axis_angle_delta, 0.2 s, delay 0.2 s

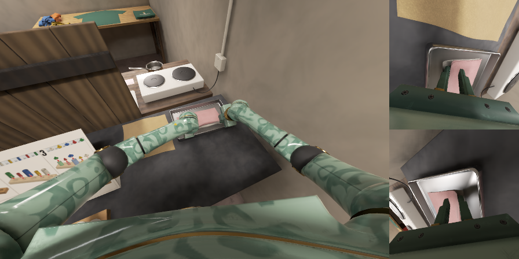R 590 -211 35, 50 12 -86, -84 -17 -51, 22. L 541 4 35, 49 9 -87, 85 17 50, 22. Base. Head -6 55. Camera 123 -7 627, 57 -6 -82, -10 -99 0

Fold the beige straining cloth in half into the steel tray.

right position: -1.4 -0.3 2.5; rotation: -0.50 0.82 0.29 1.7
left position: -1.5 -0.3 2.5; rotation: 0.11 0.91 0.41 1.1
base: 0.0 0.0 0.0
